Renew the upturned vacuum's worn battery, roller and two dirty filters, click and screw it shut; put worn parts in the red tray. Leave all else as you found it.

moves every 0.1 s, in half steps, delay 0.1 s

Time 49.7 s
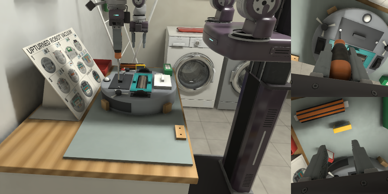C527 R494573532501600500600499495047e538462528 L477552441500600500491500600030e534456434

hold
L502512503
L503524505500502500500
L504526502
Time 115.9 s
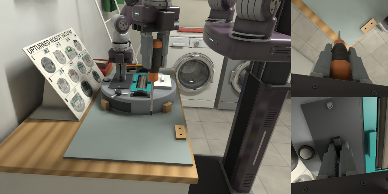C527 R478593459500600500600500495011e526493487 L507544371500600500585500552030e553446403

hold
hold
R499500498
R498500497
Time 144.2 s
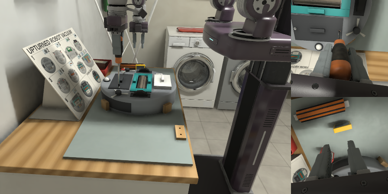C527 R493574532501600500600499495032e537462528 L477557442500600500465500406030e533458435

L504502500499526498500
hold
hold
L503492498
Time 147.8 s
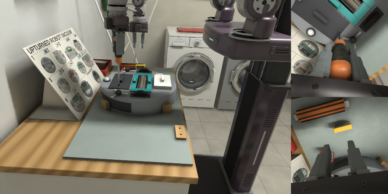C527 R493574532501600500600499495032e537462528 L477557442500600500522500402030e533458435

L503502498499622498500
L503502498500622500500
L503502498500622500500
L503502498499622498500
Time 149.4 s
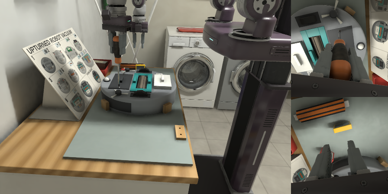C527 R493574532501600500600499495032e537462528 L477557442500600500410500544030e532458435

hold
hold
L503500498500490500500
L503498498500478500500
L502492499500482500500
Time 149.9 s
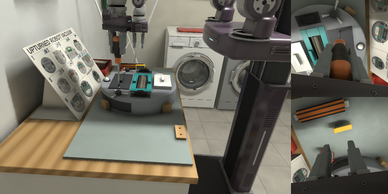C527 R493574532501600500600499495032e537462528 L477557442500600500407500537030e532458435

L503480501499492498500
L503464505500484500500
L504456509500464500500
L505464518500434500500
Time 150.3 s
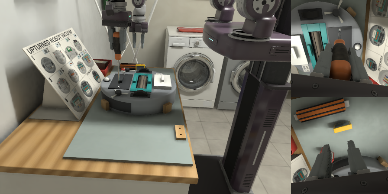C527 R493574532501600500600499495032e537462528 L477551443500600500402500522030e535455435

L506480527500408500500
L506490532500394500500
L506496532500392500500
L506498532502390499500
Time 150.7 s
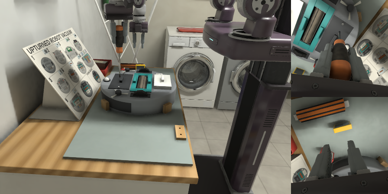C527 R493574532501600500600499495032e537462528 L478548450500600499418500442030e536454438

L506498532502392499500
L506498532500390500500
L504498533501392502500
L503498531501392502500
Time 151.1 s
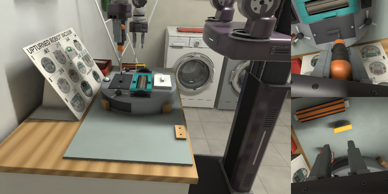C527 R493574532501600500600499495032e537462528 L478548456500600499476499403030e536455441

L503498531502390499500
L504498533502390499500
L504498533501392502500
L503498531501390502500
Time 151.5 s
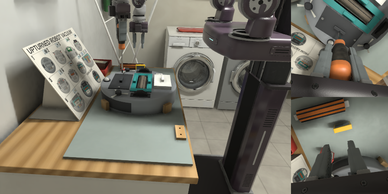C527 R493574532501600500600499495032e537462528 L478548463501600499553499415030e535456445

L503498531501390502500
L503498531500390500500
L503498531502392499500
L502498529503392501500
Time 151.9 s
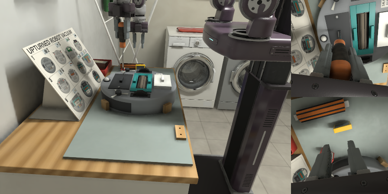C527 R493574532501600500600499495032e537462528 L478548470501600499598499481030e535458448

Re500502500 L504498528501390502500e495500515
L504500528501392502500
L504506528500394500500
L503514524500410500500
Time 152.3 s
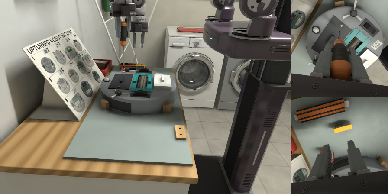C527 R493574532501600500600499495032e537462528 L479549476501600500582500557030e534458452

L502516518500432500500
L503512508501462502500
hold
hold
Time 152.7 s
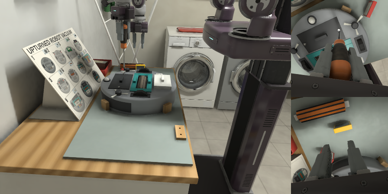C527 R493574532501600500600499495032e537462528 L479552479500600500560500580030e534460453

hold
hold
hold
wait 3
L501508497
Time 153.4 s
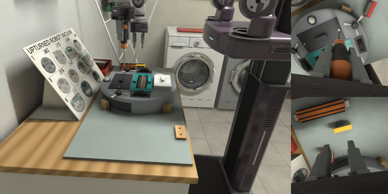C527 R493574532501600500600499495032e537462528 L479552479500600500560500580030e534460453

L500520496
L501522497
L502516499500506500500
L502508499500548500500
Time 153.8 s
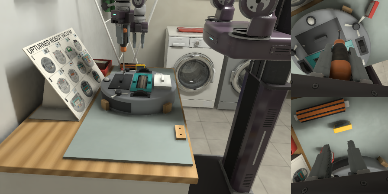C527 R493574532501600500600499495032e537462528 L478556479501600500561500579030e532462454

L502504499500592500500
L503504498500614500500
L503504498500618500500
L503504498500620500500
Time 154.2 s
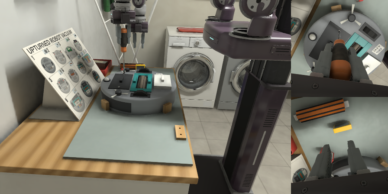C527 R493574532501600500600499495032e537462528 L479556479501600500599500515030e532462454

L504504500500620500500
L504502500500620500500
L503502498500618500500
L503502498500620500500
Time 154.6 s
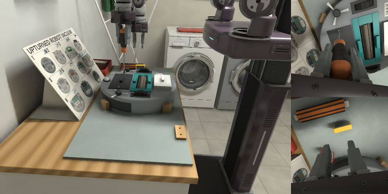C527 R493574532501600500600499495032e537462528 L479556479500600499575499434030e532462454

L503502498500620500500
L503502498500618500500
L503502498500618500500
L503502498500620500500
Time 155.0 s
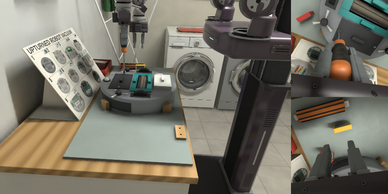C527 R493574532501600500600499495032e537462528 L479556478500600500497500400030e533462454

L503502498499620498500
L502502499499620498500
L502502496500620500500
L502502496500618500500
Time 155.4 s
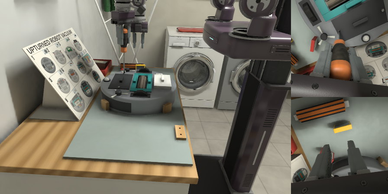C527 R493574532501600500600499495032e537462528 L479556478500600500421500439030e532462454

L502502496500618500500
L502502499500618500500
L502502499500620500500
L502502499498620501500
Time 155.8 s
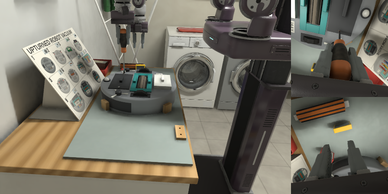C527 R493574532501600500600499495032e537462528 L479556478501600500406501533030e532462454

L502502499500612500500
L502502499500570500500
L503502498500526500500
hold
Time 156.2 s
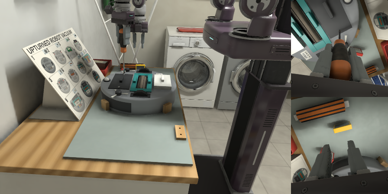C527 R493574532501600500600499495032e537462528 L479556478501600500427501569030e532462454

hold
L502494499
L502486499500492500500
L503486498500450500500
L503492498500406500500
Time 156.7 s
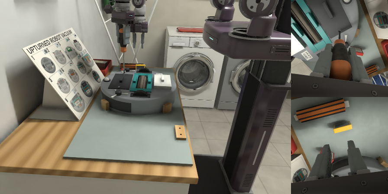C527 R493574532501600500600499495032e537462528 L478555478501600500423501564030e533461453

L503496498500388500500
L503498498500384500500
L504498500500382500500
L504498500500382500500
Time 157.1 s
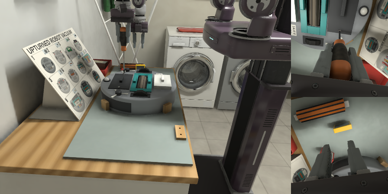C527 R493574532501600500600499495032e537462528 L479555478501600500401500486030e533461453

L503498501500382500500
L502498499502382499500
L502498499502382499500
L503498501500382500500
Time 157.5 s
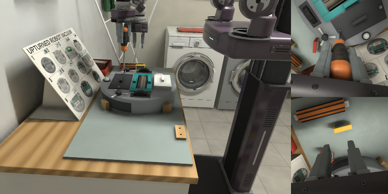C527 R493574532501600500600499495032e537462528 L479555478501600500447500415030e533461453

L503498501500382500500
L503498501500382500500
L502498499500382500500
L500498500500382500500
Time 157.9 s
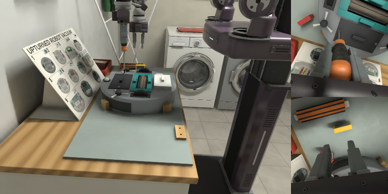C527 R493574532501600500600499495032e537462528 L479555479501600500532499405030e533462454

L500496500501382502500
L502496499501382502500
L502498499500382500500
L501498497500382500500
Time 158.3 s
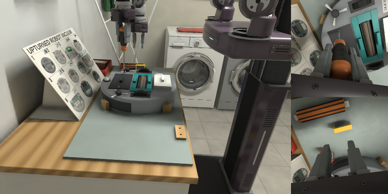C527 R493574532501600500600499495032e537462528 L479555479501600500593499463030e533462454

L501498497500380500500
L502498499500382500500
L502498499500382500500
L501498497500390500500
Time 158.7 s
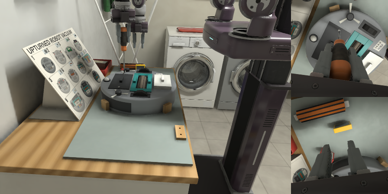C527 R493574532501600500600499495032e537462528 L479555479501600500587499548030e532462454

L501506497500430500500
L502514499498482501500
L502510499498544501500
L504504500500594500500
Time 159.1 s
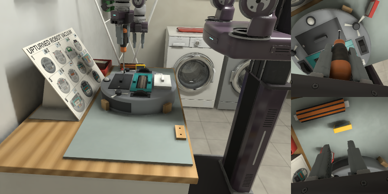C527 R493574532501600500600499495032e537462528 L478556479501600499570500571030e532463454

L504502500500616500500
L504502500500620500500
L503502498502620499500
L503502498502620499500
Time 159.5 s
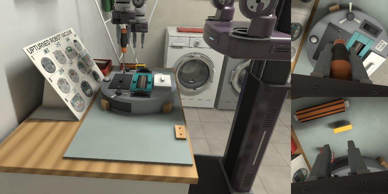C527 R493574532501600500600499495032e537462528 L479556479500600499600500504030e532463454

L503502498500620500500
L504502500500620500500
L503502498500620500500
L503502498500620500500
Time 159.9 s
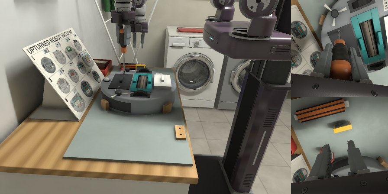C527 R493574532501600500600499495032e537462528 L479556479500600500567499426030e532462454

L503502498500620500500
L503502498500620500500
L503502498500620500500
L503502498500622500500
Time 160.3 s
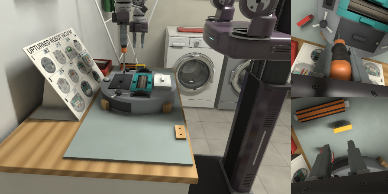C527 R493574532501600500600499495032e537462528 L479556478500600500486500401030e532462454

L503502498500622500500
L502502496500620500500
L502502496500620500500
L503502498500620500500
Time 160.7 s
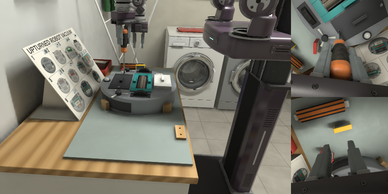C527 R493574532501600500600499495032e537462528 L479556478501600500414501448030e532462453

L502502499498620501500
L502502499498620501500
L501502497500620500500
L501502497500612500500
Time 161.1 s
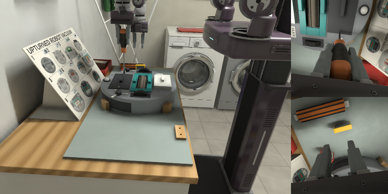C527 R493574532501600500600499495032e537462528 L479556478501600500405501533030e532463454

L502502499500572500500
L503502498
L503502498500506500500
hold
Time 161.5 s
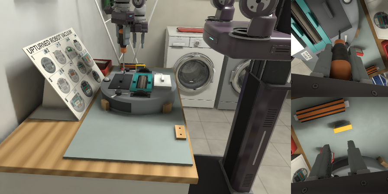C527 R493574532501600500600499495032e537462528 L478556478501600500427501569030e532463454

hold
L503494498
L503486498500494500500
L503486498500452500500
L503492498500408500500
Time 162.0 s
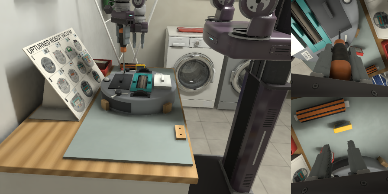C527 R493574532501600500600499495032e537462528 L478555478501600500424501564030e533462453

L503496498500386500500
L504498500500382500500
L504498500500382500500
L504498500500382500500
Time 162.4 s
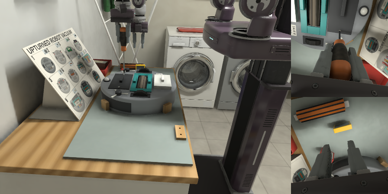C527 R493574532501600500600499495032e537462528 L479555478501600500401501487030e533461453

L503498501500382500500
L503498501500380500500
L502498499500382500500
L502498499502382499500
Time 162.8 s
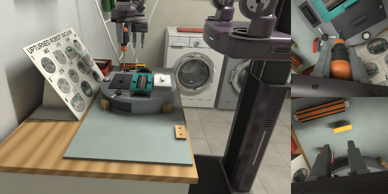C527 R493574532501600500600499495032e537462528 L479555478501600499447500415030e533462454

L502498499502382499500
L503498501500382500500
L503498501500382500500
L502498499500382500500
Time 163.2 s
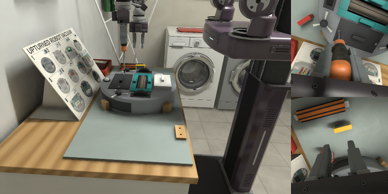C527 R493574532501600500600499495032e537462528 L479555479501600500531499405030e533462454

L500498500500382500500
L500498500500382500500
L502498499501382502500
L501496497501382502500
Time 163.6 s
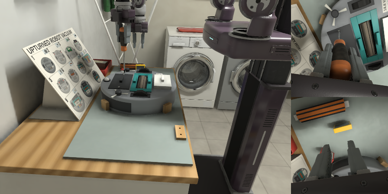C527 R493574532501600500600499495032e537462528 L479555479501600500593499464030e533462454

L501496497500382500500
L502498499500380500500
L502498499500382500500
L501500497500390500500
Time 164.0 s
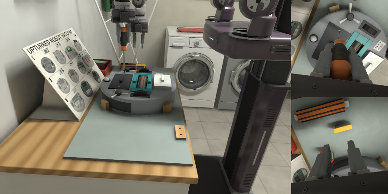C527 R493574532501600500600499495032e537462528 L478555479501600500587499549030e533462454

L501506497500430500500
L502514499498482501500
L504510500498544501500
L504506500500592500500
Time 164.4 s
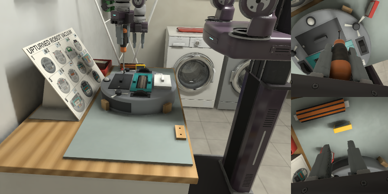C527 R493574532501600500600499495032e537462528 L478556479501600499565500576030e532463454

L502504499500616500500
L503502498500620500500
L503502498500620500500
L503502498500620500500
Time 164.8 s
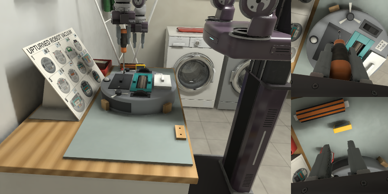C527 R493574532501600500600499495032e537462528 L479556479500600500600500504030e532463454

L503502498500620500500
L503502498500618500500
L503502498500620500500
L503502498500620500500
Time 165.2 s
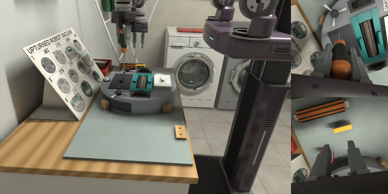C527 R493574532501600500600499495032e537462528 L479556479500600500567500426030e532462454

L503502498500620500500
L503502498500620500500
L503502498500620500500
L503502498500620500500
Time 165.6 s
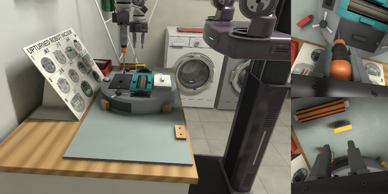C527 R493574532501600500600499495032e537462528 L479556478500600500485500401030e532462454

L503502498500618500500
L502502499500618500500
L501502497500620500500
L501502497500620500500
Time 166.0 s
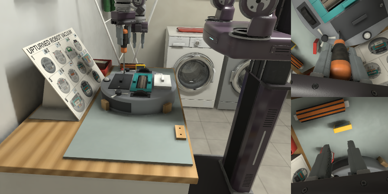C527 R493574532501600500600499495032e537462528 L479557478500600500414500448030e532462454

L502502499500618500500
L502502499498620501500
L502502499498620501500
L502502499500612500500
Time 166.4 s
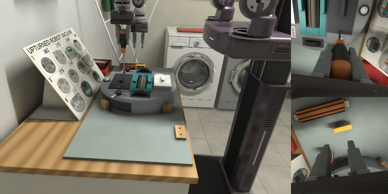C527 R493574532501600500600499495032e537462528 L479557478501600500406501533030e532463454

L503502498500570500500
L503502498500528500500
hold
L503502498500500500500
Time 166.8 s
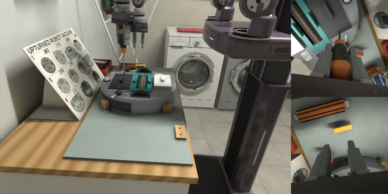C527 R493574532501600500600499495032e537462528 L478557478501600499428501569030e532463454

hold
hold
L502494496
L502486496500492500500
L503486498500452500500
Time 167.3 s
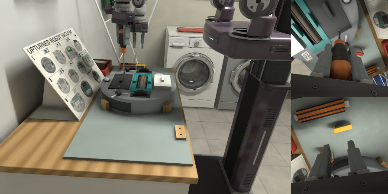C527 R493574532501600500600499495032e537462528 L478556478501600500426501567030e533462453

L504492500500408500500
L504496500500386500500
L502498499500382500500
L502498499500382500500
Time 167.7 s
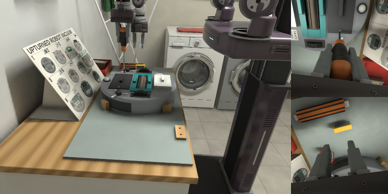C527 R493574532501600500600499495032e537462528 L479555478500600499400500498030e533462453

L504498500502382499500
L504498500502382499500
L503498501500382500500
L503498501500382500500
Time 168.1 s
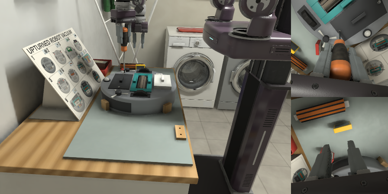C527 R493574532501600500600499495032e537462528 L479555478501600500438500421030e533462454

L503498501500382500500
L502498499500382500500
L502498499500382500500
L502498499500382500500
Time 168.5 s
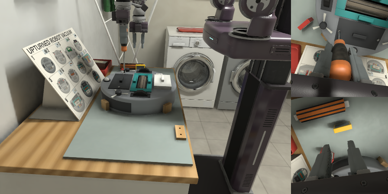C527 R493574532501600500600499495032e537462528 L479555478501600499521499402030e533462454

L502498499501382502500
L500498500501380502500
L500498500500380500500
L502498499500382500500
